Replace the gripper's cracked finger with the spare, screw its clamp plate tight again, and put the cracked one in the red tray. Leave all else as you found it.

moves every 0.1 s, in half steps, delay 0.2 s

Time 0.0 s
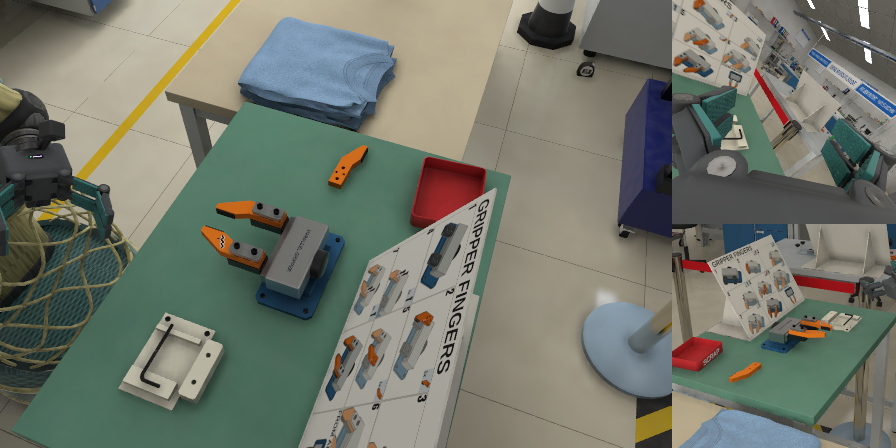C554 R416648350551507414422461451112e337545354

hold
R500500500
R504502502502498501500
R512502504503496499500
R521504508505494498500e504500502
R530508512507492499500e503500504
R537508516510488498500e503502499
R543508517512486499500e503502495
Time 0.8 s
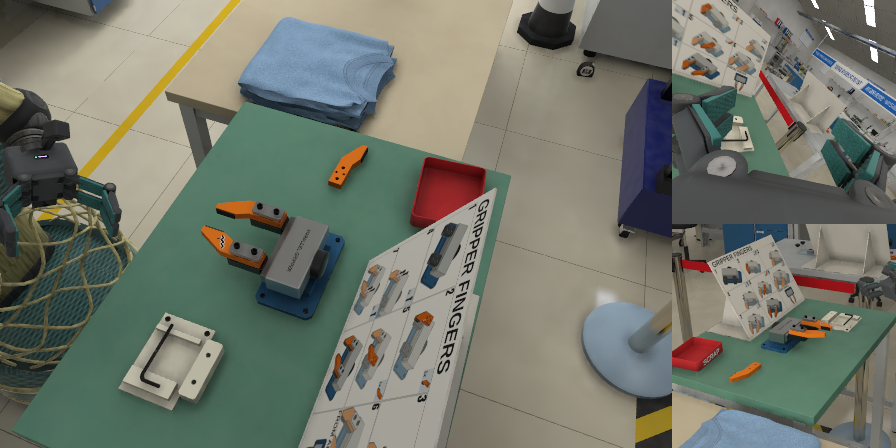C554 R420649351554510417424464446112e338545354

R551510519512482499500e504502496
R558512527514480498500e505504494
R564510532516478499500e505504494
R569508537516474499500e504504491
R573508541518472500500e505506489
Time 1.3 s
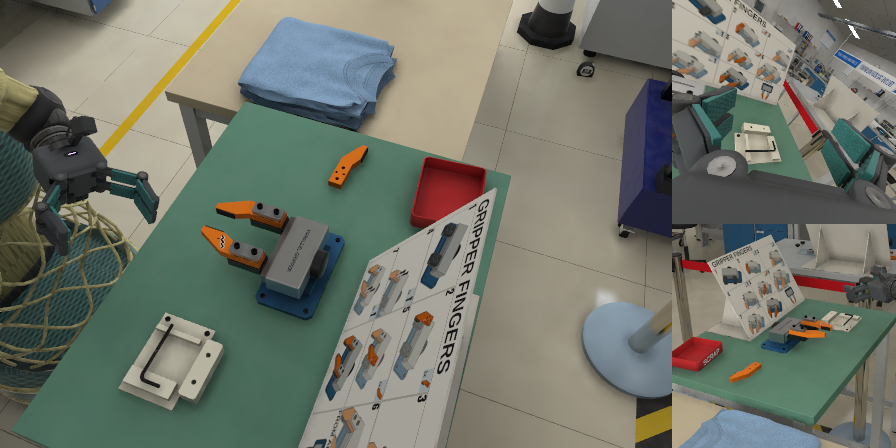C554 R434652357567518428433472431112e340546353

R575508546520470501500e505506489
R577506552520468501500e507506490
R577504556517466502500e508508488
R575502560516464504500e509508487
R573500563518462504500e507508486
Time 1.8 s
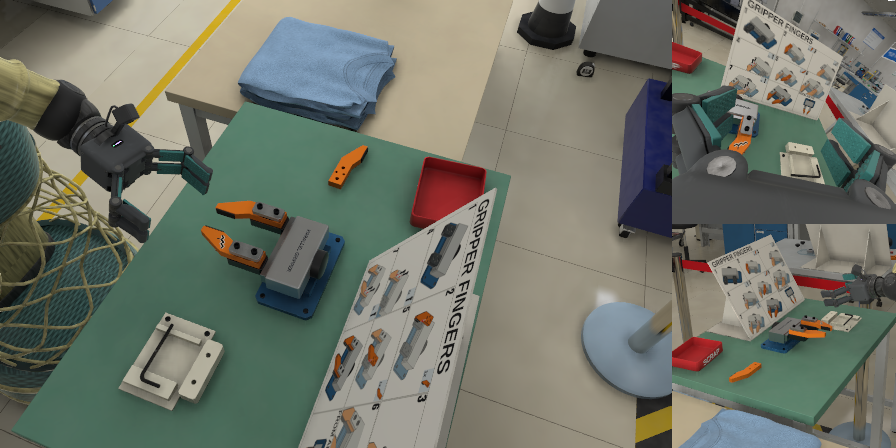C554 R455654370583528452454485413112e343547352

R570498566517460506500e508508484
R565498566514458507500e511510483
R560496568512458508500e511510483
R552498566511458510500e511512483
R545498563507458513500e511512483
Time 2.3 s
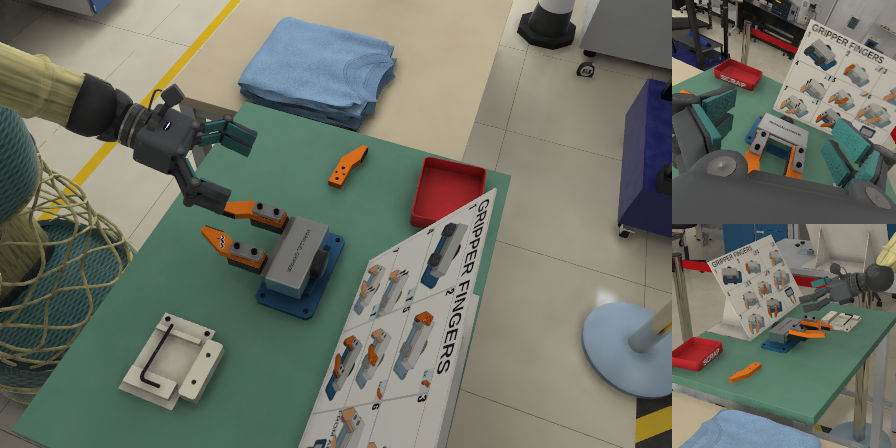C554 R473653387592538487488495401112e346549350

R537498556504458513500e512512481
R531500551503458517500e514512480
R523502543500460518500e514514480
R516504535497462519500e513514482
R510508525495464520500e515514483
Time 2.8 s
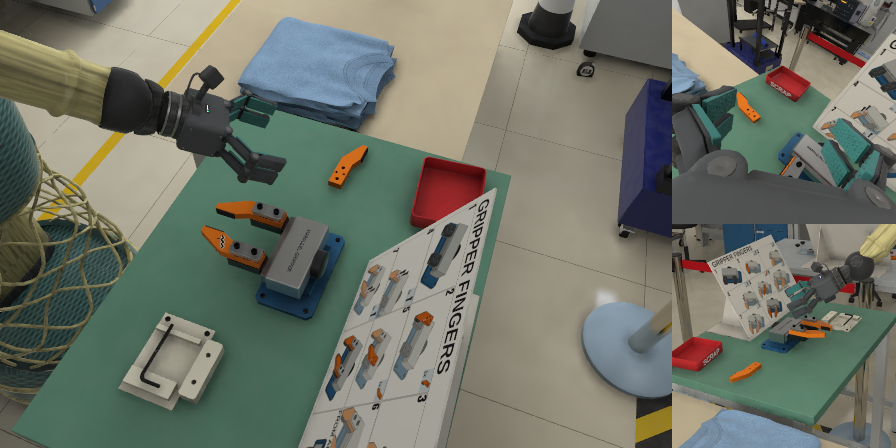C554 R483654401584550521524500403112e350552348

R505510516494466521500e514514485
R500512504490468524500e513514487
R496514496488470525500e514512489
R493514483483474525500e514512489
R490514475483476525500e513512491
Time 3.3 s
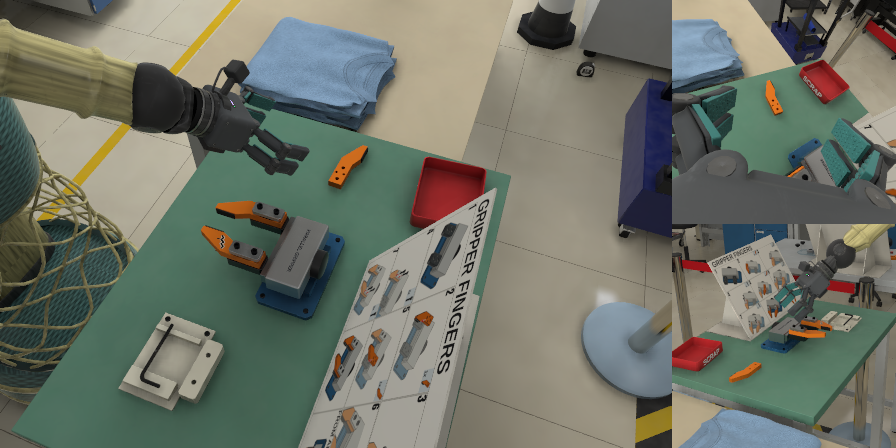C554 R484657404563568539552500415112e353555345

R489514468481480524500e513510493
R488512461479482523500e514510494
R487510454479484523500e512510495
R486508448479488523500e511510496
R485504445478490522500e511508496
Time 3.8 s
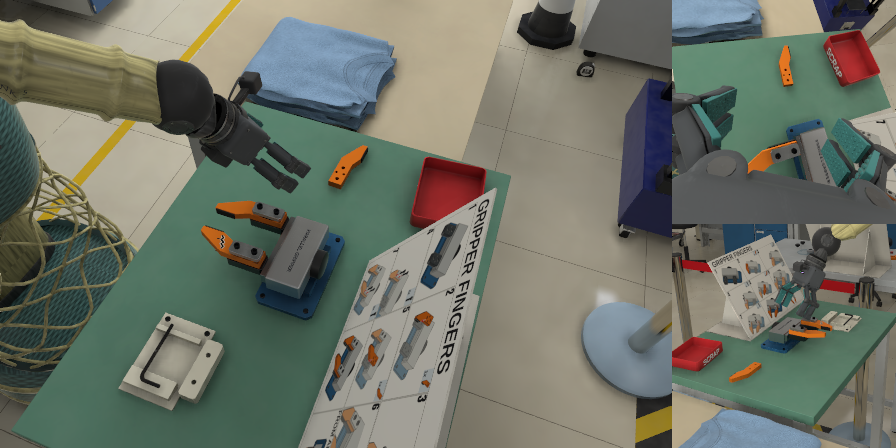C554 R481660395539585535567500426112e357558342

R486500444478492522500e513508497
R486500442478494522500e512508499
R488498443479496521500e511508501
R488496447480498517500e509506500
R487492449483498516500e509504500
